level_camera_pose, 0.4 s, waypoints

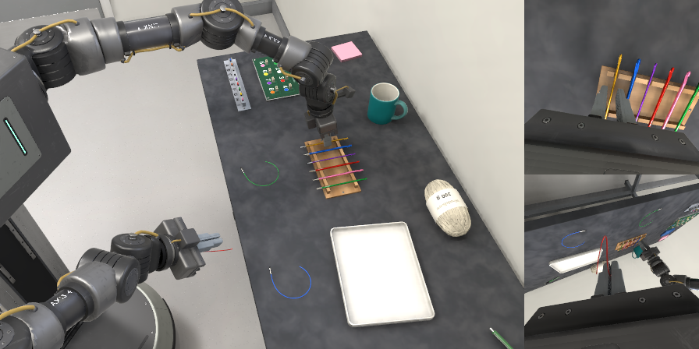R -126 914 554, 64 57 52, -48 -23 85, 2. L 148 1051 959, 17 98 4, 23 0 -97, 16. Camera 1081, -2 78 62, 100 3 0
R469728388564557552452477585002 L537763490517598504523500403016

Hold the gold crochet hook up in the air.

R469728388564557552452477585000 L537764490517598504523500403016
